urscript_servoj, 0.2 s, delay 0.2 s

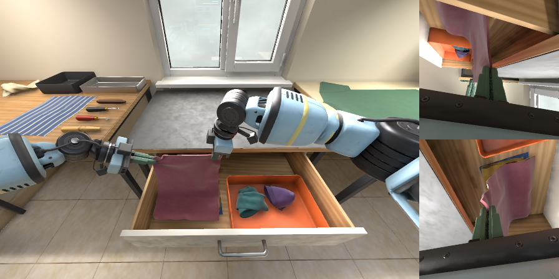R joints 123 20 -87 90 85 -79 -20, 566 -19 230, 10 20 -98, -99 1 -10, 3. L joints 120 63 -101 102 -45 36 105, 559 207 212, 23 -79 -58, 97 19 13, 3. Torso joints 259. Base. Head 0 43. Camera 241 0 611, 73 0 -68, 0 -100 0
servoj([2.1393, 0.3487, -1.5138, 1.5718, 1.4862, -1.3875, -0.3517]) # right
rq_move(249) # right
servoj([2.0967, 1.1008, -1.7681, 1.7716, -0.7864, 0.6311, 1.8300]) # left
rq_move(249) # left
set_torso([0.259])
set_base([0.000, 0.000, 0.0000])
set_head([-0.0010, 0.7503])

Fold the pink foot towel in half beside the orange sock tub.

servoj([2.1361, 0.3473, -1.5138, 1.5620, 1.4865, -1.3868, -0.3614]) # right
rq_move(254) # right
servoj([2.1003, 1.0971, -1.7744, 1.7715, -0.7983, 0.6251, 1.8355]) # left
rq_move(255) # left
